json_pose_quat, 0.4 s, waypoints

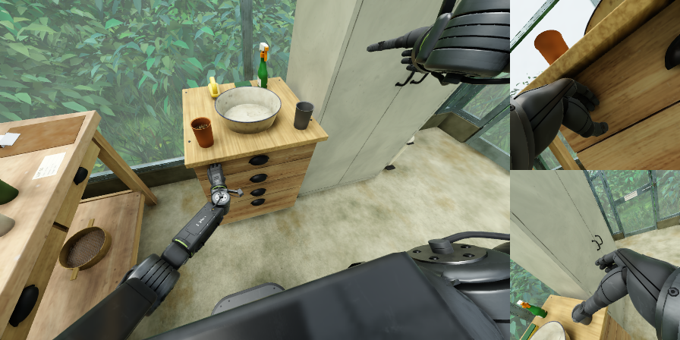R 449 -402 532, 92 7 -38, 4 -99 -9, 81, tips 13 -10 103, 18 89 104, 3 90 105, -11 90 102, -24 88 86. L 635 -2 28, 68 -9 -72, -73 -9 -68, 32, tips 12 -16 104, 17 -62 105, 3 -58 103, -11 -64 103, -23 -65 92. Camera 122 -22 656, 60 -17 -78, -27 -96 0
{"right": {"position": [0.449, -0.402, 0.532], "rotation": [0.050, -0.831, 0.009, -0.554], "gripper": 0.081, "thumb": [0.013, -0.010, 0.103], "index": [0.018, 0.089, 0.104], "middle": [0.003, 0.090, 0.105], "ring": [-0.011, 0.090, 0.102], "little": [-0.024, 0.088, 0.086]}, "left": {"position": [0.635, -0.002, 0.028], "rotation": [0.218, -0.674, 0.638, -0.301], "gripper": 0.032, "thumb": [0.012, -0.016, 0.104], "index": [0.017, -0.062, 0.105], "middle": [0.003, -0.058, 0.103], "ring": [-0.011, -0.064, 0.103], "little": [-0.023, -0.065, 0.092]}}

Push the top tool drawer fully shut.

{"right": {"position": [0.452, -0.403, 0.531], "rotation": [0.050, -0.832, 0.009, -0.553]}, "left": {"position": [0.621, -0.003, 0.026], "rotation": [0.207, -0.676, 0.643, -0.295], "gripper": 0.063, "thumb": [0.012, -0.002, 0.104], "index": [0.018, -0.081, 0.105], "middle": [0.004, -0.083, 0.105], "ring": [-0.011, -0.077, 0.103], "little": [-0.023, -0.076, 0.092]}}
